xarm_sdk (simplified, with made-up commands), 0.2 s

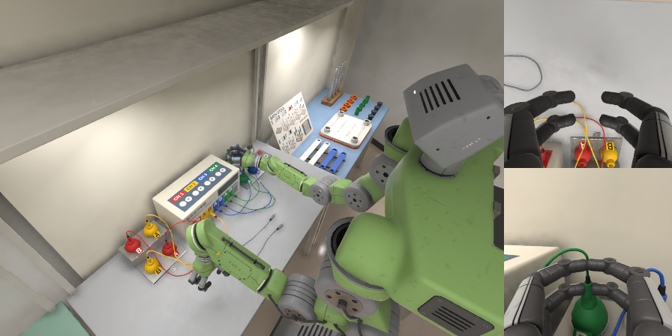R 787 -265 133, 96 27 -1, 27 -96 -1, 0, tips 19 -7 129, 18 6 131, -18 11 129, -18 -10 129. L 444 248 100, 0 0 -100, 0 100 0, 33, tips 18 25 131, 18 -25 130, -18 -25 130, -18 25 130. Base. Camera 122 502 977, 40 -61 -68, -82 -58 3
right.set_servo_cartesian([787.5, -264.5, 132.9, -113.9, -89.2, -50.6])
right.set_gripper_position(0)
right.move_thumb(18.8, -6.6, 129.4)
right.move_index(18.4, 5.7, 130.8)
right.move_middle(-18.4, 10.6, 128.6)
right.move_ring(-18.4, -10.4, 128.8)
left.set_servo_cartesian([444.2, 247.7, 99.9, 179.9, 0.1, -179.9])
left.set_gripper_position(225)
left.move_thumb(18.3, 24.6, 130.8)
left.move_index(18.4, -24.7, 130.3)
left.move_middle(-18.4, -24.7, 130.4)
left.move_ring(-18.4, 24.6, 130.2)
base.move(0.0, 0.0, 0.0)

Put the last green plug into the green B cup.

right.set_servo_cartesian([787.3, -264.5, 132.7, -108.7, -89.2, -55.8])
right.move_thumb(18.5, 11.3, 114.8)
right.move_index(18.4, -23.3, 104.9)
right.move_middle(-18.4, -15.2, 108.8)
right.move_ring(-18.4, 16.4, 108.6)
left.set_servo_cartesian([444.2, 247.8, 99.7, 179.9, 0.1, -179.9])
left.set_gripper_position(223)
left.move_index(18.4, -25.1, 130.3)
left.move_middle(-18.4, -25.5, 130.4)
left.move_ring(-18.4, 25.4, 130.2)
base.move(-0.1, 0.0, 0.0)
